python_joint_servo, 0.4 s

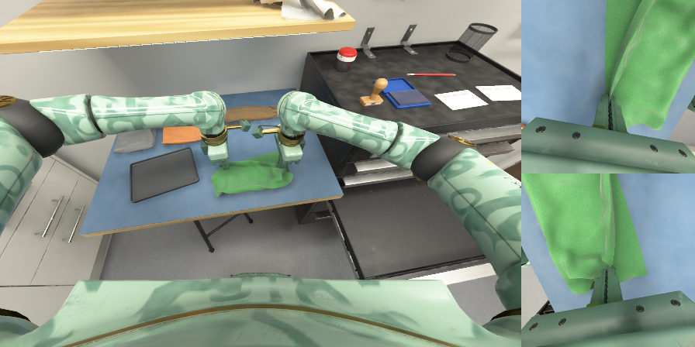R joints 74 24 -76 97 103 -111 5, 485 -68 841, 3 6 -100, 98 18 4, 2. L joints 90 30 -98 97 110 -91 14, 482 114 834, -4 -4 -100, -99 -17 5, 3. Torso joints 281. Base. Head 0 58. Camera 158 0 1301, 53 0 -85, 0 -100 0
right.servo_j([1.288, 0.414, -1.334, 1.688, 1.789, -1.935, 0.086])
right.gripper.move(0.002)
left.servo_j([1.573, 0.526, -1.718, 1.691, 1.923, -1.593, 0.251])
left.gripper.move(0.003)
torso.move(0.281)
base.move(0.000, 0.000, 0.000)
head.move(-0.001, 1.013)

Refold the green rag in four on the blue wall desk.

right.servo_j([1.304, 0.434, -1.315, 1.698, 1.829, -1.935, 0.073])
right.gripper.move(0.000)
left.servo_j([1.589, 0.565, -1.707, 1.756, 1.904, -1.578, 0.277])
left.gripper.move(0.004)
